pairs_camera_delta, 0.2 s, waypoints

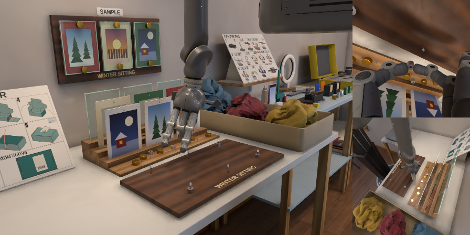R 30 69 1016, -12 96 24, -33 19 -92, 9, tips 0 -18 158, 30 111 168, 0 14 160, -30 117 164. Camera 401, -3 -97 -25

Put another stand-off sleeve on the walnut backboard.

position x=+6 y=+7 z=-27 rotation rx=-1.1 ry=-0.6 rz=+0.3 grip=-9 thumb thumb_x=+0 thumb_y=+2 thumb_z=-1 index index_x=+0 index_y=+5 index_z=-4 middle middle_x=+0 middle_y=-3 middle_z=-2 ring ring_x=+0 ring_y=+0 ring_z=+0
